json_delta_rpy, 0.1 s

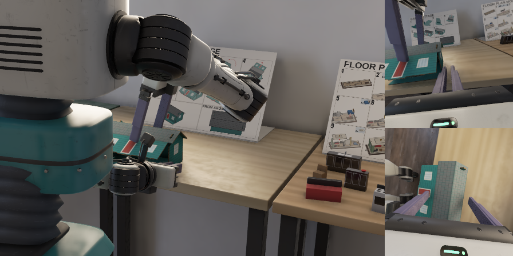R 511 -71 91, 4 26 -97, 99 -16 -1, 128. L 430 -169 24, 96 -16 -22, -17 -99 0, 13. Base. Camera -832 -496 501, 94 21 -27, 23 -97 4

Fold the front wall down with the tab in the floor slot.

{"right": {"position": {"x": -0.6, "y": -0.1, "z": -7.8}}, "left": {"position": {"x": -0.8, "y": -1.2, "z": 6.5}, "rotation": {"roll": 0.0, "pitch": 0.2, "yaw": 0.0}}}
